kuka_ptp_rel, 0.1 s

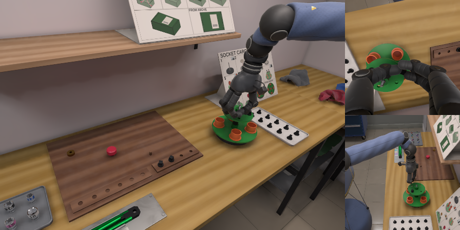R joints 143 36 -127 106 -73 39 73, 719 -229 141, 2 5 -100, 16 98 6, 0, tips 0 -13 160, 15 -1 156, -15 14 162. Torso joints 360. Base. Camera 262 327 574, 71 -43 -55, -48 -87 6

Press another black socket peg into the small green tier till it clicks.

PTP_REL {A1 0.14, A2 0.82, A3 -0.39, A4 0.12, A5 -0.19, A6 -0.37, A7 -0.11}
